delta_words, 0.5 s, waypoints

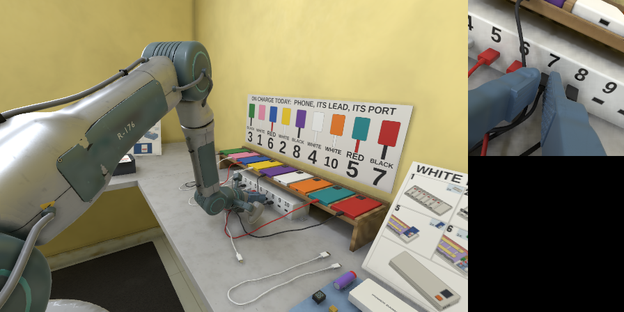R 116 388 778, 70 29 65, 69 -6 -72, 8. Base. Camera 426, 1 28 96, 100 -4 0

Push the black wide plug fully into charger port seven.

R left 2 up 1 near 1 tipaway 0 open 8 B500500500
